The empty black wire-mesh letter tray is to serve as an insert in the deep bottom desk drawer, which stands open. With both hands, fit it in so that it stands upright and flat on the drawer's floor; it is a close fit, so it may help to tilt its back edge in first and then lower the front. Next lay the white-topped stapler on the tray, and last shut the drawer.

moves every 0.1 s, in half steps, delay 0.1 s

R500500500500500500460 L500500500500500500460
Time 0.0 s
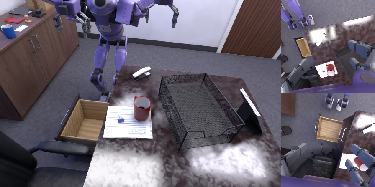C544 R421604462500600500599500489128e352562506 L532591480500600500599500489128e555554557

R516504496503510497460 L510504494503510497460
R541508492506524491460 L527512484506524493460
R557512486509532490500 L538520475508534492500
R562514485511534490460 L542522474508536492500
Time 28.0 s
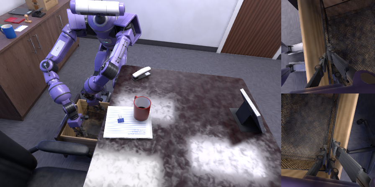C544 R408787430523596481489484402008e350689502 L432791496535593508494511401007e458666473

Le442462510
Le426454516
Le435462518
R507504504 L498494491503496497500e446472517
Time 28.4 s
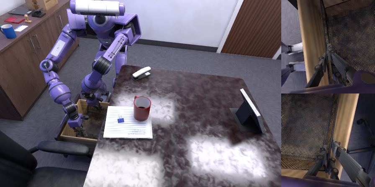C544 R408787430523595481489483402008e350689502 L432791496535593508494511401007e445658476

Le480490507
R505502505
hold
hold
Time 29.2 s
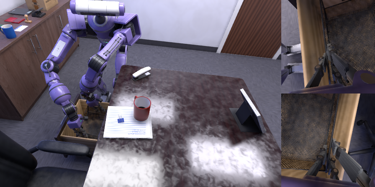C544 R409793430527595482489484402008e353693503 L432795496539592507494511401006e444664479

R509548506492508492500 L502534492504494491500e530566510
R509550504494510492500 L503534490504494491500e528564513
R509550506494510492500 L501534490504494491500e527564517
R509548506494510492500 L501534490504494491500e523564523
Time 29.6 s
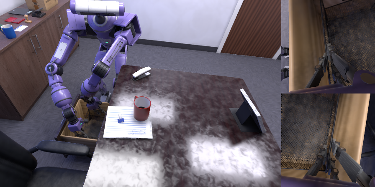C544 R409802430533593481488484402008e358699505 L433804496545589507495511401006e448678483

R509546506494508492500 L501532490504494493500e520560526
R509542504494508492500 L499528489504494493500e518554527
R507538504493510494500 L497524489503496495500e510548525
R507536504493510494500 L499522489503496495500e508540525
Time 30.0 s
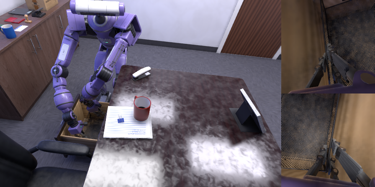C544 R409810431537591481488485402008e366703506 L433811496549587507496511401007e450689489

R507530504 L499518489
R507528506495510497500 L499512489
L497506489504496499500
R509516506
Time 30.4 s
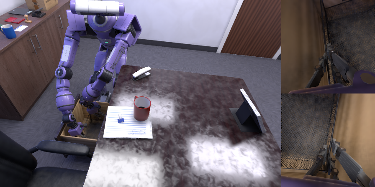C544 R409814431540590480487485402008e372705506 L433815496551585507495511401006e450693492

L498506491
hold
R509514506494508498519 L498510491504494499520
hold
hold
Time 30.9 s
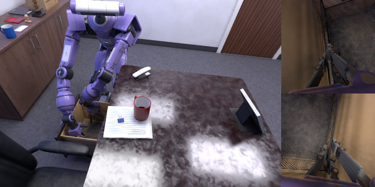C544 R409815430540590480487484402008e372705506 L433815496552585507495511401006e450693492

hold
L503506497502494499500
hold
L502500501
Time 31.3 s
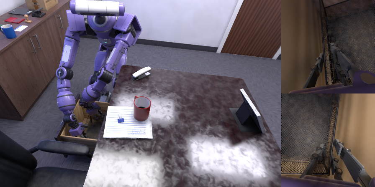C544 R410816431539589477484482403029e371707508 L433816495551585509498512401028e450695493

R502502501500502500500
hold
hold
hold
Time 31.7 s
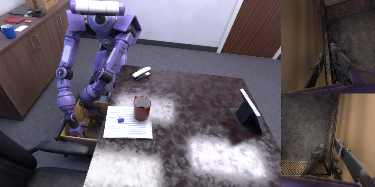C544 R410816431539589477483482403029e371707508 L433816495551585510499512401028e450695493

R499470496 L494470500e518486480
R500438494 L487438501e523466458
R498418493 L484418498e515444450
R501412498502498501500 L484412500e508434453
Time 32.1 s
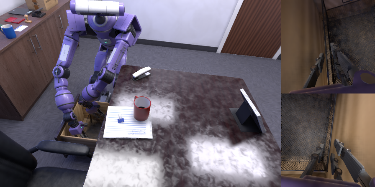C544 R410808430539589476483482403029e358701508 L431807495551585509498512401028e454688486

R498402501502496501500 L487402493500502500500e509426451
R498396508502492501500 L492396490500502500500e513420452
R499394512503492503500 L495392486498502501500e515416456
R499392512503492503500 L497392487498502501500e516414463
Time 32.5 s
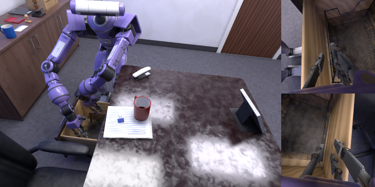C544 R410786431538590478486482403029e343689506 L429786494550586508497510401028e456670475

R499392512503490503500 L497392487498502499500e515414467
R497394512503490503500 L500390485498502499500e516416471
R496394514503490503500 L505390483498502501500e525414474
R493392513503490505500 L509388482498502501500e528412478
